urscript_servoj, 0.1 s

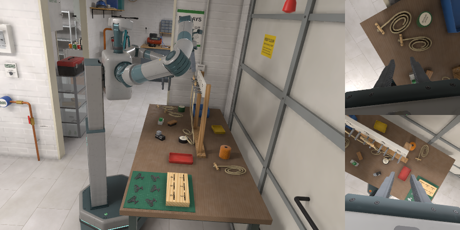R joints 133 63 -85 120 -62 109 -118, 433 -344 610, 25 0 -97, 0 -100 0, 48. L joints 97 64 -104 110 90 -82 -82, 545 399 251, 0 0 -100, 80 -60 0, 48. Torso joints 827. Base. Camera -178 -1628 899, 34 86 -39, 94 -34 8
servoj([2.3220, 1.1042, -1.4771, 2.0898, -1.0864, 1.9073, -2.0587]) # right
rq_move(159) # right
servoj([1.6868, 1.1243, -1.8099, 1.9182, 1.5713, -1.4230, -1.4260]) # left
rq_move(160) # left
set_torso([0.827])
set_base([0.000, 0.000, 0.0000])

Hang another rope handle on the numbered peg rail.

servoj([2.3212, 1.1031, -1.4776, 2.0883, -1.0869, 1.9073, -2.0591]) # right
servoj([1.6494, 1.1165, -1.8213, 1.9079, 1.5432, -1.3855, -1.4246]) # left
